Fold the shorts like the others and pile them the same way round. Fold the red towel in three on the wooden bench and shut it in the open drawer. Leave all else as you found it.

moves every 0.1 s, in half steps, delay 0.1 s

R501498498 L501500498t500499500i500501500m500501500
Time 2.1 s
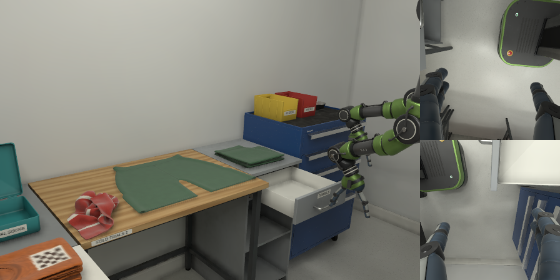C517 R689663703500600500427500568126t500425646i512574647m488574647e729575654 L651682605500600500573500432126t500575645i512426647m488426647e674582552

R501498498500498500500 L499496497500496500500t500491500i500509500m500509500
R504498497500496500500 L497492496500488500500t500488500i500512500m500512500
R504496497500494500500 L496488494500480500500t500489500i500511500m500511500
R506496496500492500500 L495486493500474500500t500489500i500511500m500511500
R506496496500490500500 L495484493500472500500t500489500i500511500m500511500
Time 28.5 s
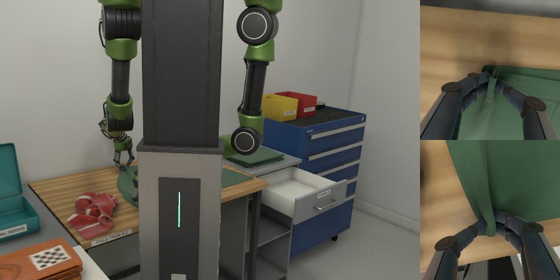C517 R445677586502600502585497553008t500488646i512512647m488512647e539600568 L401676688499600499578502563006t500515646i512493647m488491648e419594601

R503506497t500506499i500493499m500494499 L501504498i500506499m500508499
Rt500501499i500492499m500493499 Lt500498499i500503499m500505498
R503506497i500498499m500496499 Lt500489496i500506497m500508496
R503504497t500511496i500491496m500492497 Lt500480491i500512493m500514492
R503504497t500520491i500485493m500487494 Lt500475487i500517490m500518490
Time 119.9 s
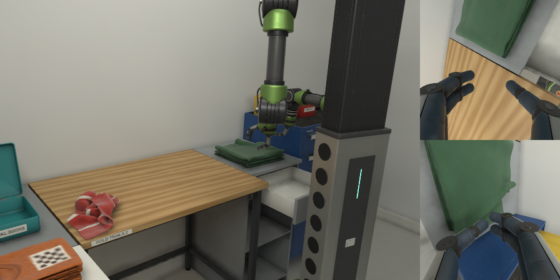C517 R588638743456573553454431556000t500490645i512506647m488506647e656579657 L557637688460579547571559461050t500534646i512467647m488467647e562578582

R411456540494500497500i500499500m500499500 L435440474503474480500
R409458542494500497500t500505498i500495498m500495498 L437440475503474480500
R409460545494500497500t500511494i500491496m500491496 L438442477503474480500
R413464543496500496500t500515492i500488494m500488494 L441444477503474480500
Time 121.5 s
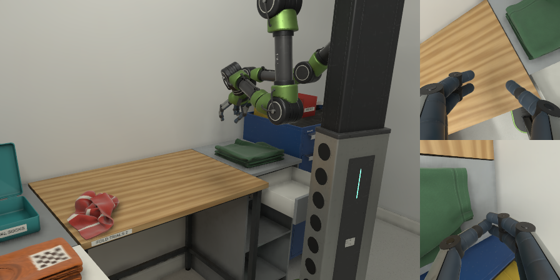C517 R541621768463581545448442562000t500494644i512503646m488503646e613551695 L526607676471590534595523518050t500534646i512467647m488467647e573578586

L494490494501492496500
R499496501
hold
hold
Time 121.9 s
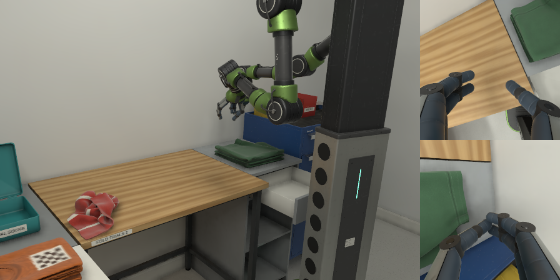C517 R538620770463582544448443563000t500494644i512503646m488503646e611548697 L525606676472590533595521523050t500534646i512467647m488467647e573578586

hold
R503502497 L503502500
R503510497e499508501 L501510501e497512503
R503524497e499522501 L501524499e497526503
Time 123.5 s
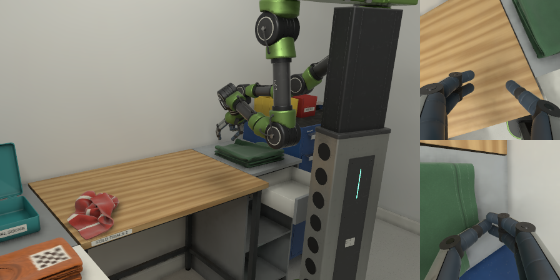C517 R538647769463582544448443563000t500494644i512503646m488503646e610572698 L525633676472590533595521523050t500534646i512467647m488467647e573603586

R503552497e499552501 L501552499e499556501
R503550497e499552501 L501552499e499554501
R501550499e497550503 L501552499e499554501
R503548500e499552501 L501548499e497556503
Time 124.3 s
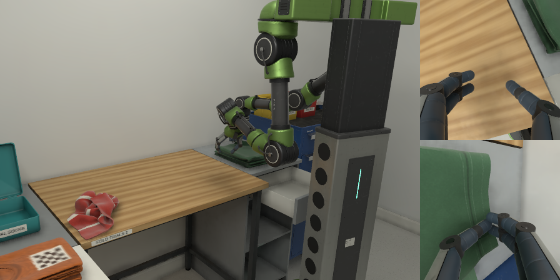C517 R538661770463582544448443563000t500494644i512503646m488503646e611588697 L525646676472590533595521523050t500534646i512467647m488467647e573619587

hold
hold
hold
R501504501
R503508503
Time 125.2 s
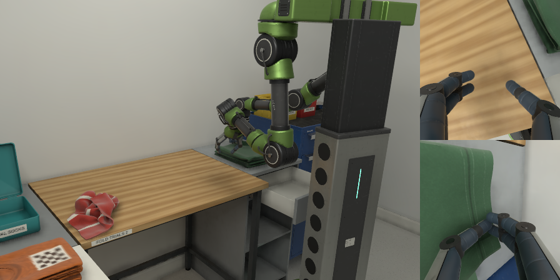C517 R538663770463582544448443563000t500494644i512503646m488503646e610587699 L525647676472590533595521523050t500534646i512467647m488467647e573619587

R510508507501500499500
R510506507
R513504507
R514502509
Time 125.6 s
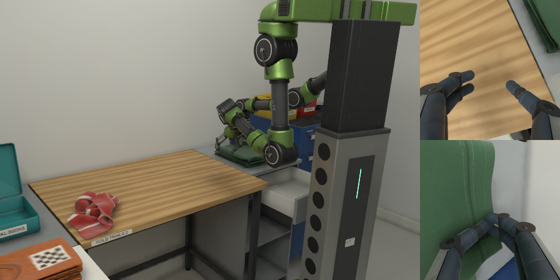C517 R539665772464582545448443563000t500494644i512503646m488503646e610586700 L525647676472590533595521523050t500534646i512467647m488467647e573619587

R518500510
R520500511t500505498i500495498m500494498
R521500513t500513494i500488495m500488495
R521500513t500520488i500483491m500482490
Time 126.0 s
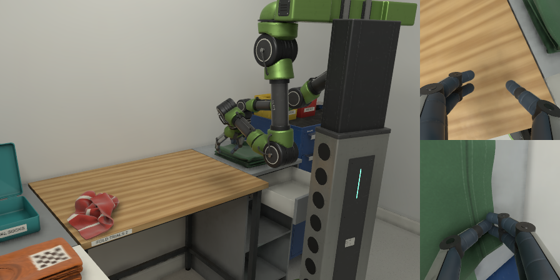C517 R542665774464582545447443563000t500495644i512502646m488502646e611586701 L525647676472590533595521523050t500534646i512467647m488467647e573619587

R518500513
R518500513t500518489m500484491
R517500511t500517490m500485492
R518500510
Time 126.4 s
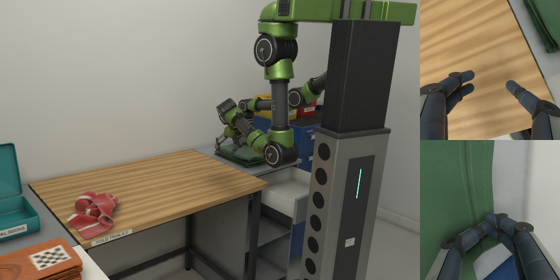C517 R544666776464582545448443563000t500497643i512500645m488500645e612586702 L525647676472590533595521523050t500534646i512467647m488467647e573619587

R517500509
R517502509
R514502509
R513502507
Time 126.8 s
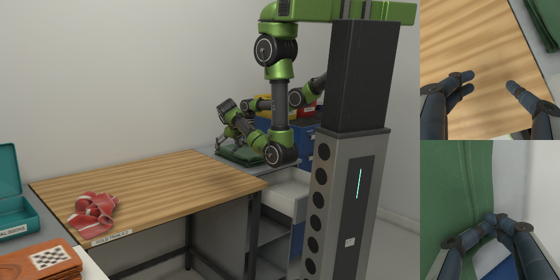C517 R547666778464582545448443563000t500497643i512500645m488500645e613586703 L525647676472590533595521523050t500534646i512467647m488467647e573619587

hold
R506500500
hold
hold
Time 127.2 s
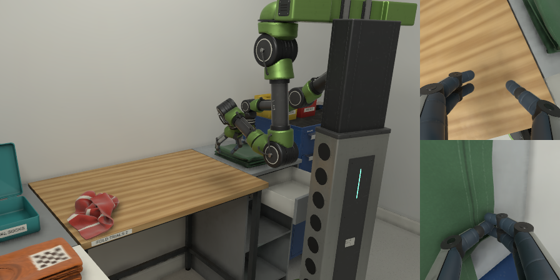C517 R548667779464582545448443563000t500497643i512500645m488500645e614586703 L525647676472590533595521523050t500534646i512467647m488467647e573619587

hold
hold
hold
R504498499
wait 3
R503486497
R503472494
R504462490499500501500
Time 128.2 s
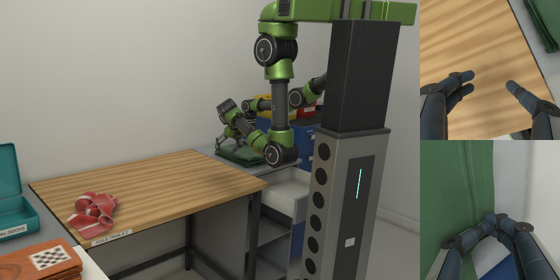C517 R548666779464582545448443563000t500497643i512500645m488500645e615587702 L525647676472590533595521523050t500534646i512467647m488467647e573619587

R503456486
R504456482
R502454476
R502458470
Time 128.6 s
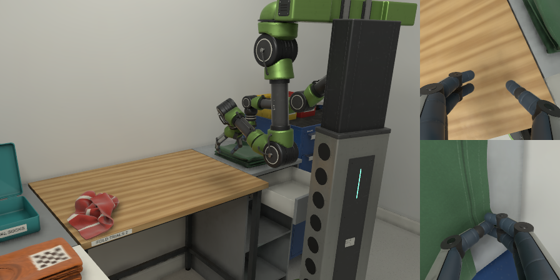C517 R548659777463582544448443563000t500497643i512500645m488500645e617592699 L525647676472590533595521523050t500534646i512467647m488467647e573619587

R499462465
R499470462
R499474465t500514492i500489494m500489493
R500484475t500508496i500494497m500494496
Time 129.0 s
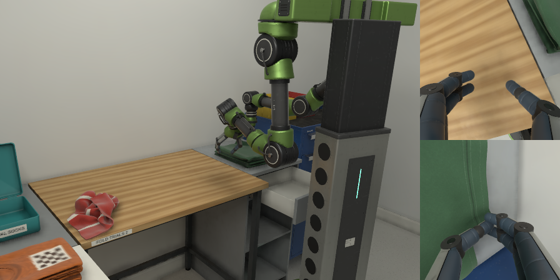C517 R548654772463582544448443563000t500497643i512500645m488500645e618595696 L525647676472590533595521523050t500534646i512467647m488467647e573619587

Rt500502499i500499499m500499499
R501496493t500497501i500502501m500502501
Rm500502500
Ri500501500
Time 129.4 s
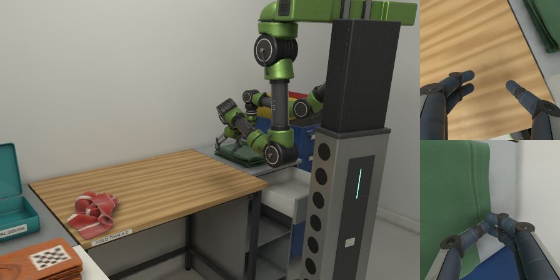C517 R548652769463582544448443563000t500495644i512502646m488502646e619597693 L525647676472590533595521523050t500534646i512467647m488467647e573619587

Rm500501500
R501496499 L503496497
R501488499e500488500 L503488497e500488500
R501474499e501474501 L501474499e500474500
R501458499e501458501 L501458499e499458501
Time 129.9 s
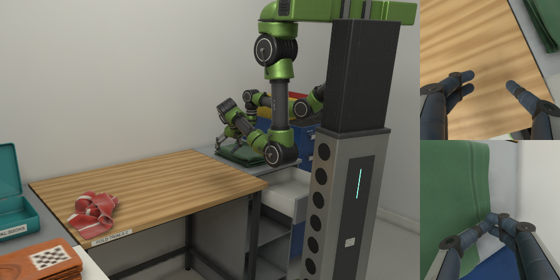C517 R548651769463582544448443563000t500495644i512503646m488503646e619596693 L525645676472590533595521523050t500534646i512467647m488467647e573618587

R503444497e501448501 L501444499e497450503
R503430497e500444503 L501432499e496446504
R501432499e500442503 L503434500e496444504
R503436500e500442503 L503438500e497444503
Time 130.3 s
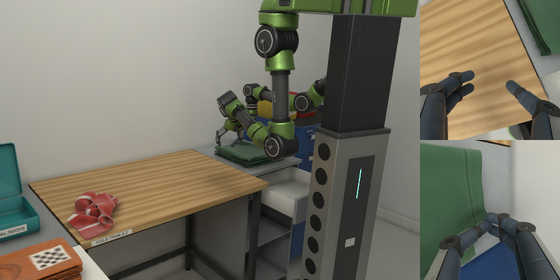C517 R548641769463582544448443563000t500495644i512503646m488503646e619587693 L525635676472590534595521523050t500534646i512467647m488467647e572609587

R503442500e500442503 L501444499e499444501
R503442500e500442503 L501444499e499444501
R501442499e499442501 L501444499e499444501
R501442499e499442501 L503442497e499444501
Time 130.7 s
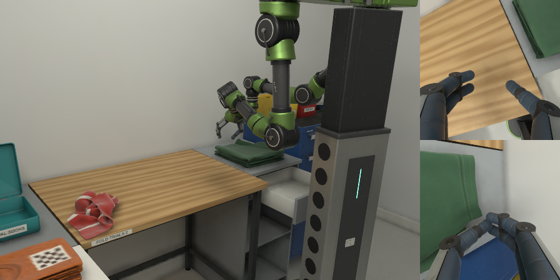C517 R548631769463582544448443563000t500495644i512503646m488503646e619578693 L525626676472590533595521523050t500534646i512467647m488467647e572600587

R501444499e499442501 L501442499e499444501
R501442499e499442501 L501442499e499444501
R501442499e499442501 L501442499e499444501
R501442499e499444501 L501444499e499444501
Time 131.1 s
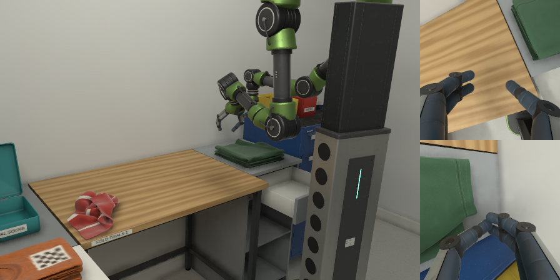C517 R548622769463582544448443563000t500495644i512503646m488503646e619569693 L525617676472590533595521523050t500534646i512467647m488467647e572591587

R501444499e499444501 L501444499e499446501
R501446499m500499500e500444500 L501446499e499446501
R503452497e500444500 L501452499e501446499
R503464497e500452500 L501464499e503452497
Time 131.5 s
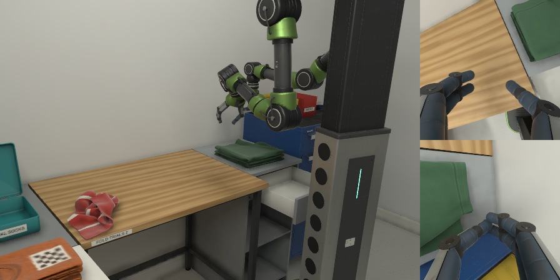C517 R548614769463582544448443563000t500495644i512503646m488503646e619560693 L525608676472590533595521523050t500534646i512467647m488467647e572582587

hold
hold
hold
hold
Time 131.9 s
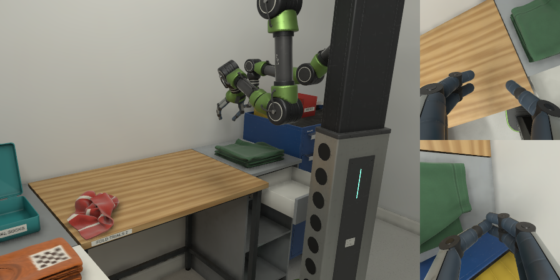C517 R548612769463582544448443563000t500495644i512503646m488502646e619557693 L525606676472590533595521523050t500534646i512467647m488467647e573578587

R510504482496504501500t500499500i500501500m500501500 L506504497499496499500t500495500i500505500m500505500
R519514465490512501500t500493501i500508501m500507501 L509512494496494496500
R529524446487518501500t500482502i500518502m500514501 L510518490494490491500t500495500i500505500m500505500
R532526438484520501500t500481501i500523501m500518500 L511522489493488490500t500494499i500505499m500504499
R536530431482522501500t500483500i500518500m500520500 L513524487493488490500t500499500i500501500m500501500
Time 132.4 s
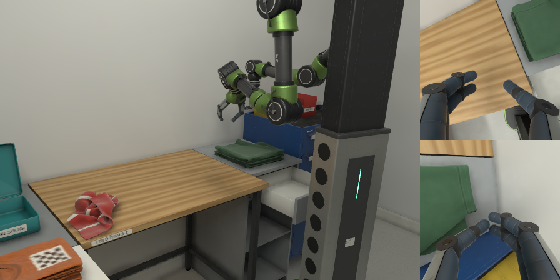C517 R551614764466584542452446569012t500484645i512513647m488511647e622561689 L526608675474591531595519526040t500529646i512472647m488472647e573578586

R537532427482524501500t500491500m500514500 L513528487492488489500
R542536423479526501500 L513528487492486489500t500501500
R542538420479528501500 L513530487490484487500
R545540417476530501500 L513532487490484487500
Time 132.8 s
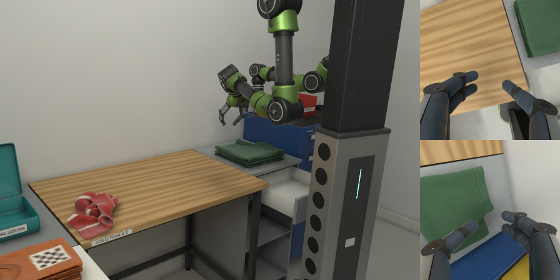C517 R556619754470587538461452579038t500472645i512527647m488527647e627565684 L527612673477594525594515532038t500528646i512473647m488472647e573578586

R546542413476530501500 L513532487490484487500
R547542411476530501500 L513534485490484487500
R547542411476530501500i500499500m500499500 L513534485490484487500
R547542411476530501500 L513534485489484486500
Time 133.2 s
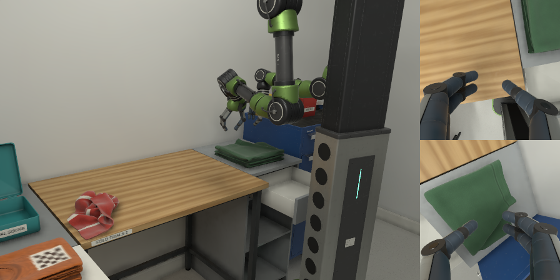C517 R564627738476592530478465591039t500472645i512528647m488528647e636572675 L529619671483597517591509541038t500528645i512473647m488472647e574578585

R547542411476530501500 L514534486489484486500
R546542413476530501500 L513532487490484487500
R545540417476530501500 L513532487490484487500
R543540418476528501500 L513532487490484487500
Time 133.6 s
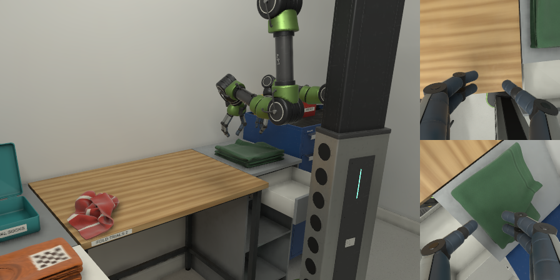C517 R572634724480596521494477597038t500472645i512527647m488527647e644576667 L531624669489599510588505548038t500528645i512473647m488472647e574578586

R542538423479526501500 L511530486492486489500
R539536425479524501500 L511528486492486489500
R537532430482524501500 L510526487493488490500
R534530435482522501500 L510524490492488491500
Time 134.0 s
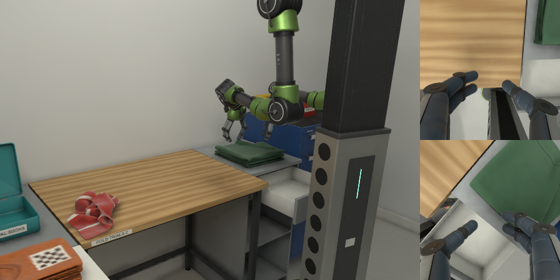C517 R578640711482598512509489599038t500472645i512527647m488527647e651579660 L533630667495600504583502555038t500528645i512473647m488472647e574578586

R532526444484520501500 L509522492493490493500
R522518462 L507514493494494494500
R513510479
hold
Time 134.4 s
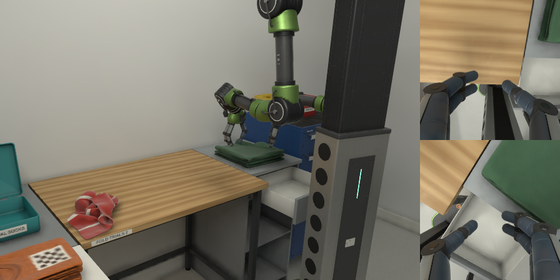C517 R583644703483598507519497598038t500472645i512527647m488527647e655579655 L534633665499600501581500559038t500528645i512473647m488472647e573578586

hold
hold
hold
hold
B500503502
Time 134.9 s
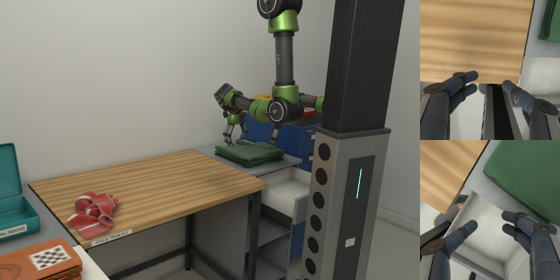C517 R583645703483598506519497598038t500472645i512527647m488527647e656579655 L535633665500600500581500559038t500528645i512473647m488472647e573578586

R500498497500502500500 B499512510
B498525520
B496537530
B495547538
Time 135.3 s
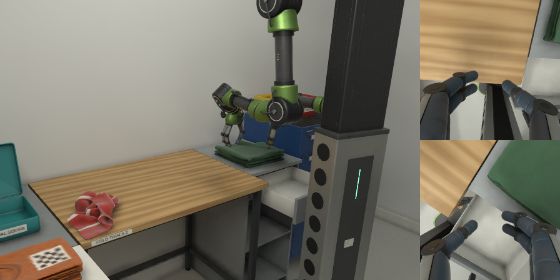C517 R575645698482598505516498599038t500472645i512527647m488527647e645579652 L528633659499600500578501562038t500528645i512473647m488472647e567578579

B493554544
B493558547
B493557547
B494553544
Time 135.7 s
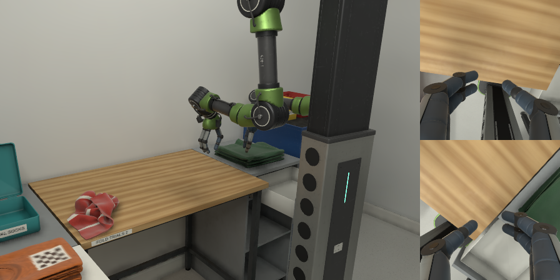C517 R542645677482598503503497600038t500472645i512527647m488527647e619579641 L501633632500600500569500572038t500528645i512473647m488472647e551578558

B494546539
R508500505 B496536531
B497524521
B499512510
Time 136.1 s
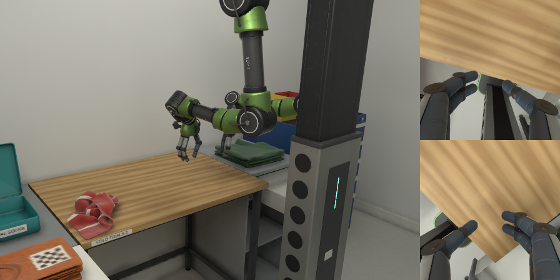C517 R520644658482598502493497600038t500472645i512527647m488527647e603579632 L483633609500600500561500579038t500528645i512473647m488472647e542578543

B502507506
B507510510
B513519520
B519528529
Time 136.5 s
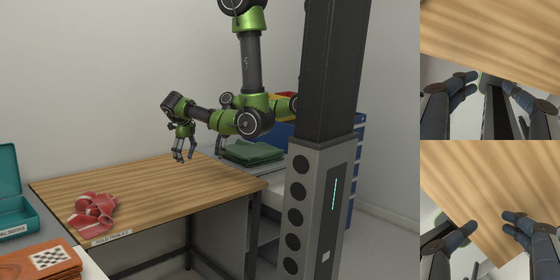C517 R516644656481598501490497600038t500472645i512527647m488527647e599579631 L481633606499600500559501580038t500528645i512473647m488472647e540578541

B523537537
B527545544
B531551550
B533554555
